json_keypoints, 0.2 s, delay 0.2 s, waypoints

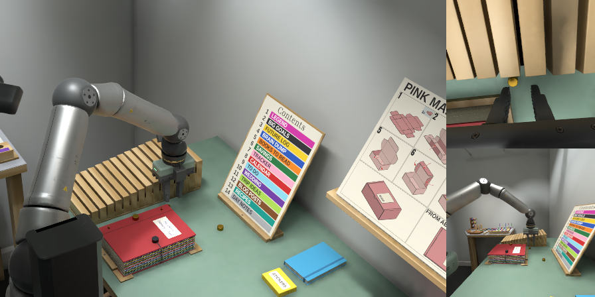R 334 -501 49, 0 0 -100, -2 -100 0, 30. Camera -1069 356 1282, 68 -49 -54, -56 -83 6
{"arm": {"points": [333.4, -501.4, 168.9, 334.2, -476.5, 48.9, 333.1, -526.1, 48.9]}}

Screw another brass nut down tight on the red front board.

{"arm": {"points": [338.6, -489.7, 136.4, 339.7, -464.7, 16.5, 338.0, -514.4, 16.4]}}
